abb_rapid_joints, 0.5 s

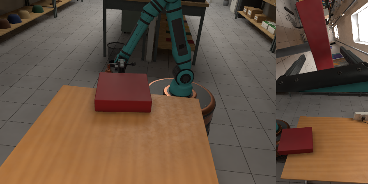R joints 78 13 140 92 89 -63, 374 -419 41, 99 16 0, 0 0 100, 110. Camera 1724 -234 709, -87 -5 -50, -9 99 6
MoveAbsJ [78.5,12.5,140.4,91.9,89.1,-63.2], vmax, fine, tool0;
g_MoveTo 110.0;

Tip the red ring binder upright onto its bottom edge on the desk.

MoveAbsJ [72.2,13.2,139.7,97.5,86.2,-63.4], vmax, fine, tool0;
